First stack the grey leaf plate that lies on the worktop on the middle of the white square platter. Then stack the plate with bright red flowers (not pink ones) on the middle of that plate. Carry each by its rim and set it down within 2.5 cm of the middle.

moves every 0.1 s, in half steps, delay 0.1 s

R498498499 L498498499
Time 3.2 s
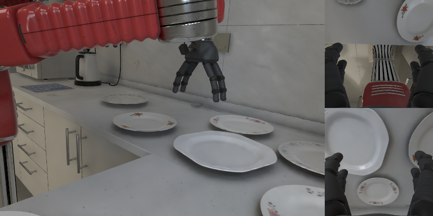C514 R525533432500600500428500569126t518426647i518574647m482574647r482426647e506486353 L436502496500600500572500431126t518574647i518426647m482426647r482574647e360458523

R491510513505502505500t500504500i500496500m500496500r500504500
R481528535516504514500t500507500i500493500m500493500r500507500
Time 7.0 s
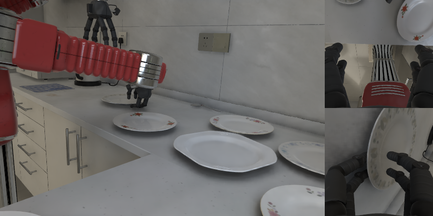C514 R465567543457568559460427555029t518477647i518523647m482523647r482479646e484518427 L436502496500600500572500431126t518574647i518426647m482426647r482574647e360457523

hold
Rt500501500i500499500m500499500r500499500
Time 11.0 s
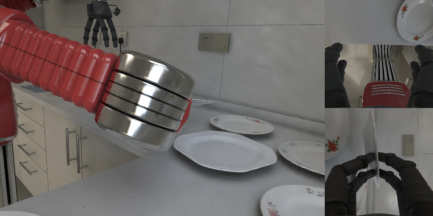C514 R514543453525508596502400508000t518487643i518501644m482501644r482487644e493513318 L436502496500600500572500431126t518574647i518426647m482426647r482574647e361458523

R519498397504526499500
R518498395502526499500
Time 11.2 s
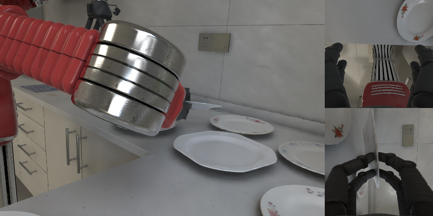C514 R516543445532508594503400508000t518487644i518501644m482501644r482487644e491510314 L436502496500600500572500431126t518574647i518426647m482426647r482574647e361458523

R517500398502526499500
R518500395504528499500
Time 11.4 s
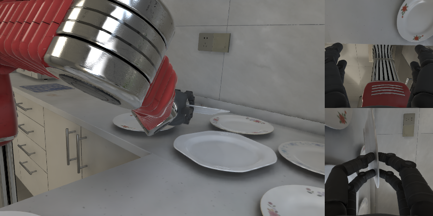C514 R518543433541509591504400508000t518487644i518501644m482501644r482487644e487501309 L436502496500600500572500431126t518574647i518426647m482426647r482574647e361458523

R517500400503528497500
R520502401501528498500i500464467m500462465r500538476
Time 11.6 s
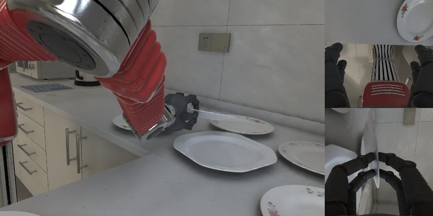C514 R520544422550509586505400507000t518487644i518501644m482501644r482487644e483492305 L436502496500600500572500431126t518574647i518426647m482426647r482574647e361458523

R521502405501526498500
R521502413503522497500
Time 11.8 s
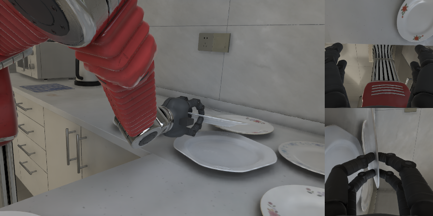C514 R523544411559509580505400507000t518487644i518501644m482501644r482487644e479485303 L436502496500600500572500431126t518574647i518426647m482426647r482574647e361458523

R519500428503520497500
R516500448503516497500
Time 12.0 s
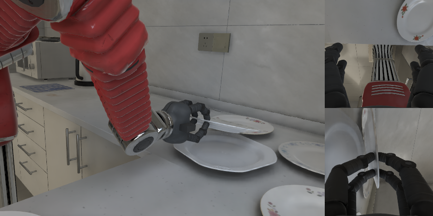C514 R525545401566508574506400506000t518487644i518501644m482501644r482487644e476479302 L436502496500600500572500431126t518574647i518426647m482426647r482574647e361458523

R509498473
R504498491
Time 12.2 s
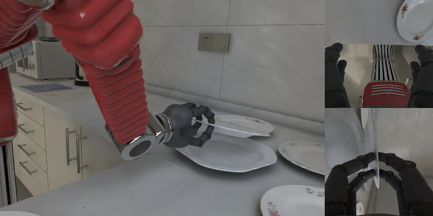C514 R527545397569508572506400506000t518487644i518501644m482501644r482487644e475478302 L436502496500600500572500431126t518574647i518426647m482426647r482574647e361458523

hold
hold
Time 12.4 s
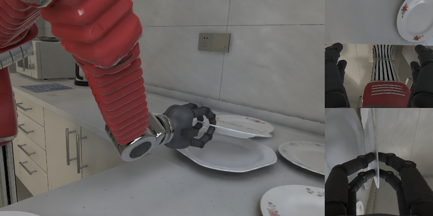C514 R527545397569508572506400506000t518487644i518501644m482501644r482487644e475478302 L436502496500600500572500431126t518574647i518426647m482426647r482574647e361458523

hold
hold
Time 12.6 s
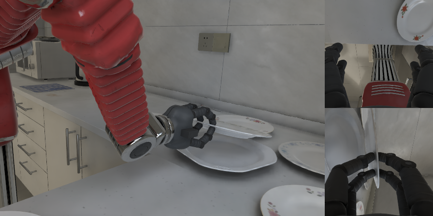C514 R527545397569508572506400506000t518487644i518501644m482501644r482487644e475478302 L436502496500600500572500431126t518574647i518426647m482426647r482574647e360458523

R499494498t500522489i500463467m500462464
R498492499
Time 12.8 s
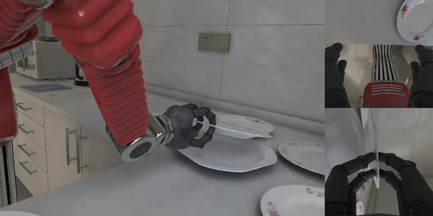C514 R527545397569508572506400506000t518487644i518501644m482501644r482487644e475478302 L436502496500600500572500431126t518574647i518426647m482426647r482574647e360458523

hold
R498494501503500497500
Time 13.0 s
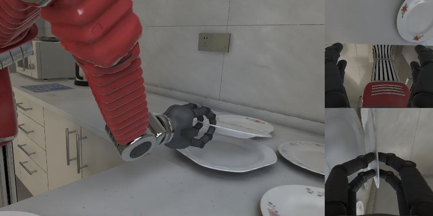C514 R527545397569508572506400506000t518487644i518501644m482501644r482487644e475478302 L436502496500600500572500431126t518574647i518426647m482426647r482574647e360458523

hold
hold
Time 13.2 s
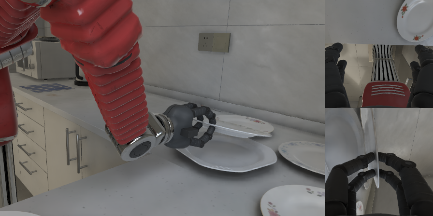C514 R527545397569508572505400505000t518487644i518501644m482501644r482487644e475478302 L436502496500600500572500431126t518574647i518426647m482426647r482574647e360458523

R500518500498500501500
R502542501495500504500
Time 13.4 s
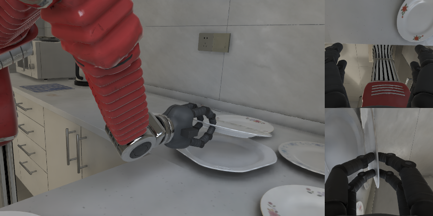C514 R527546397569509572506400506000t518487644i518501644m482501644r482487644e476479302 L436502496500600500572500431126t518574647i518426647m482426647r482574647e360458523

R503548503490500509500
R501540502485500514500
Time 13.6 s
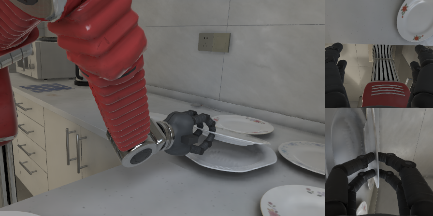C514 R527551397568512572508401509000t518487644i518501644m482501644r482487644e477481302 L436502496500600500572500431126t518574647i518426647m482426647r482574647e360458523

R500528500480500518500
R499520498475502524500r500537477
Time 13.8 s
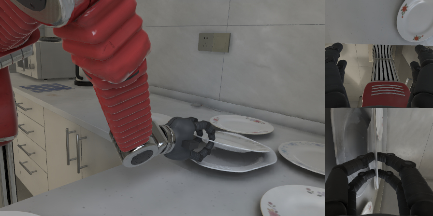C514 R527556398567524570516403517000t518487644i518500643m482500643r482487644e477480303 L436502496500600500572500431126t518574647i518426647m482426647r482574647e360458523

R502516499474502526500
R500512500474500526500
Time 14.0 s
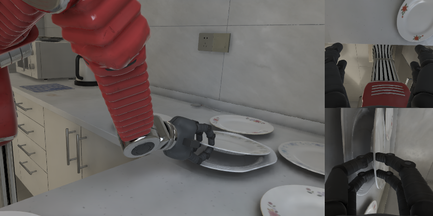C514 R528558397565534568524406524000t518486644i518499642m482499642r482487644e477479303 L436502496500600500572500431126t518574647i518426647m482426647r482574647e360458523

R500506500474500524500t500524487i500467470m500465467
R498504501474500524500
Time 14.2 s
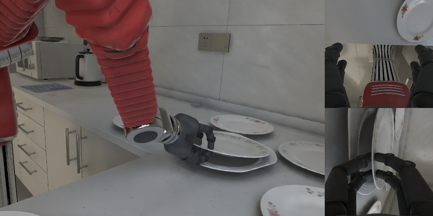C514 R528560397561546564532411533000t518486645i518498642m482499642r482486645e476475304 L436502496500600500572500431126t518574647i518426647m482426647r482574647e360458523

R498502501482500518500i500468472m500466469r500539475
hold
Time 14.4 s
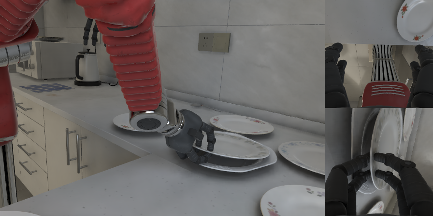C514 R528561398557556560539417541000t519485645i518498642m482498642r482485645e477469307 L436502496500600500572500431126t518574647i518426647m482426647r482574647e360458523

hold
Rt500526486r500541473
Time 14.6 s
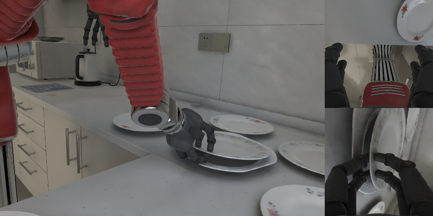C514 R528561398557558559540418542000t519485645i518498642m482498642r482485645e477467309 L436502496500600500572500431126t518574647i518426647m482426647r482574647e360458523

R499498498497500503500t500520490i500474480m500473479r500532482
R502494499489500511500t500507497i500490494m500490494r500512495
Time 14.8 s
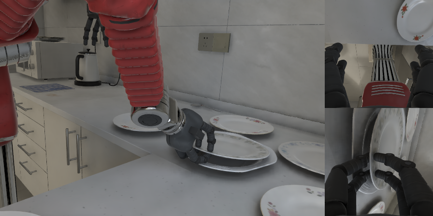C514 R528561398557558559540418542000t519485645i518498642m482498642r482485645e477468309 L436502496500600500572500431126t518574647i518426647m482426647r482574647e360458523

R504492501479500521500t500499500i500501500m500501500r500500501
R503494503474500526500r500500499
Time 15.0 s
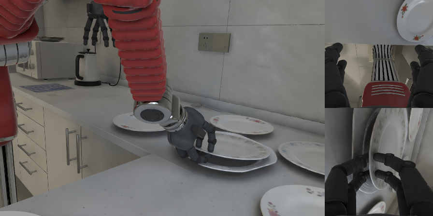C514 R528561397554563556544423546000t519483646i518498642m482498642r482484646e478465311 L436502496500600500572500431126t518574647i518426647m482426647r482574647e360458523

R500496506474500526500t500500499m500501500r500500499
R499498502475500524500i500501500m500501500
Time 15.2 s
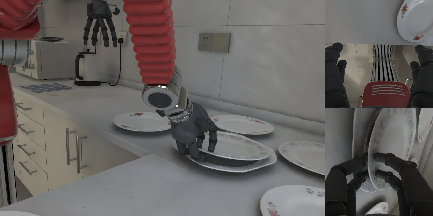C514 R528562398547573549551432553002t519481646i518499642m482500642r482482646e479455320 L436502496500600500572500431126t518574647i518426647m482426647r482574647e360458523

R496498499479500521500t500499499i500503500m500503500r500499499
R492496494487500514500t500495500i500512502m500512502r500495500
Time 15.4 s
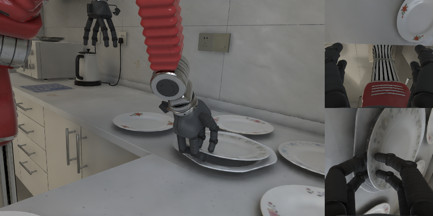C514 R528562398541581542556441559005t519479646i518500642m482501642r482481646e480447332 L436502496500600500572500431126t518574647i518426647m482426647r482574647e360458523

R491496490494500508500t500494500i500520503m500520503r500494500
R490494486t500494501i500520504m500519504r500494501
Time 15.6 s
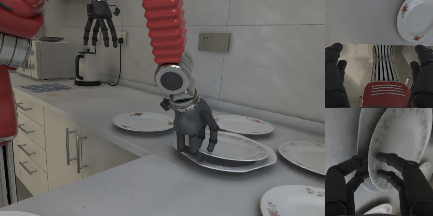C514 R527562397537584539558446561013t519477646i518506643m482506643r482478646e480442339 L436502497500600500572500431126t518574647i518426647m482426647r482574647e360458523

R488492487i500513503m500512503r500496500
R482490482501498498500t500499500i500501501m500501501r500501499 L498498501
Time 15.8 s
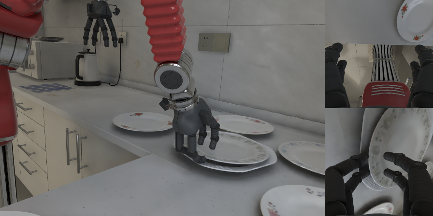C514 R526562396537585538559447561029t519474646i518519646m482519645r482474647e479441339 L436502496500600500572500431126t518574647i518426647m482426647r482574647e360458523

R480486481505498495500t500507498i500491497m500491497r500512497
R474474497507488494500t500516495i500479492m500480492r500523493
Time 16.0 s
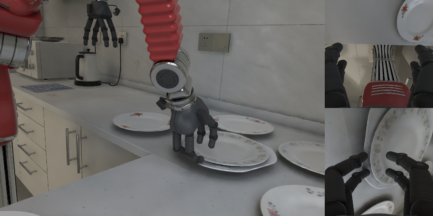C514 R524560394538584540558445561028t519474646i518518646m482518646r482476646e476441334 L436502496500600500572500431126t518574647i518426647m482426647r482574647e360458523

R470462519507476496500t500522492i500472486m500472486r500531487
R467462538508468498500t500497502i500510503m500510503r500494502
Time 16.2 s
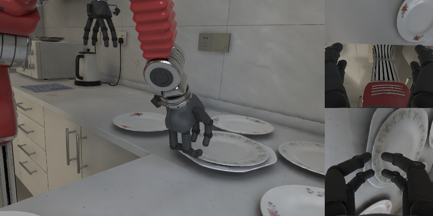C514 R520557396536582545551442564000t519487642i518503640m482504640r482492641e473441330 L436502496500600500572500431126t518574647i518426647m482426647r482574647e360458523

R462468550508464500500t500491505r500486506
R461478554508462500500t500489505r500485506
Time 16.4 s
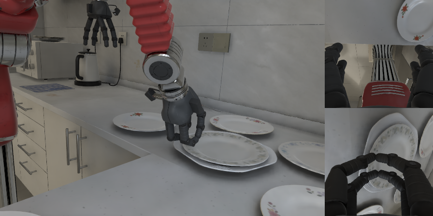C514 R517554400531581550545441567006t519485644i518507642m482509642r482489643e472440329 L436502496500600500572500431126t518574647i518426647m482426647r482574647e360458523

R462484558508462498500r500493502
R462490565510462497500
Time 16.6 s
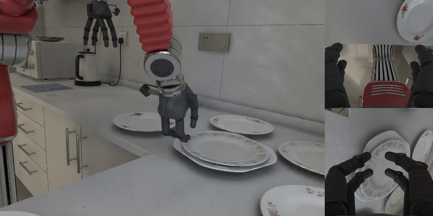C514 R512552408522579558532438572027t519478647i518521646m482521646r482478647e473442327 L436502496500600500572500431126t518574647i518426647m482426647r482574647e360458523

R462494565510462497500r500499500
R462498565510462499500i500501500
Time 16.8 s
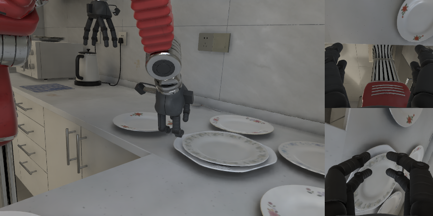C514 R509551413517577562524436573028t519477647i518522646m482522646r482478646e474444327 L436502496500600500572500431126t518574647i518426647m482426647r482574647e360458523

R463502562508464500500
R464508564508462498500
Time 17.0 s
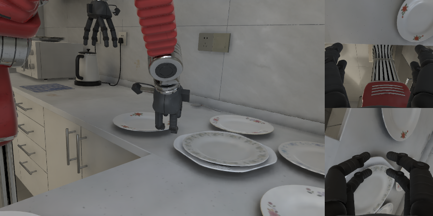C514 R504552422506575566511433574029t519477647i518522646m482522646r482478646e480449328 L436502496500600500572500431126t518574647i518426647m482426647r482574647e360458523

R466512564510462497500
R467516561510464499500
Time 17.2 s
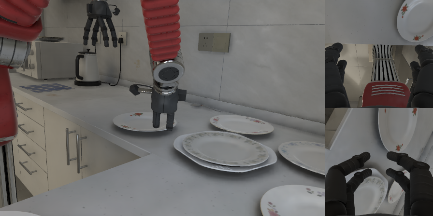C514 R500553429497573569500431573029t519477647i518522646m482522646r482478647e485454331 L436502496500600500572500431126t518574647i518426647m482426647r482574647e360458523

R469522559510464499500
R476528548508468498500e547564520
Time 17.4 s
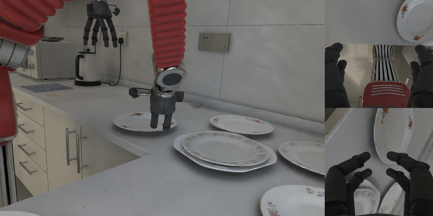C514 R497555434490571570493429570029t519477647i518522646m482522646r482478647e488456332 L436502496500600500572500431126t518574647i518426647m482426647r482574647e360458523

R481528536508474498500e538558516
R489516520506486498500e521536509
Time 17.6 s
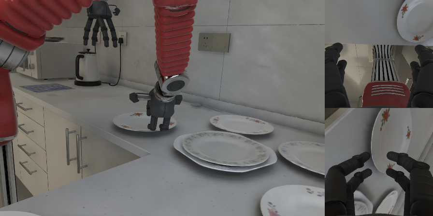C514 R494559440481569570483427567029t519477647i518522646m482522646r482478647e495466336 L436502496500600500572500431126t518574647i518426647m482426647r482574647e360458523

R495504505502494499500e508518500
Re501504498
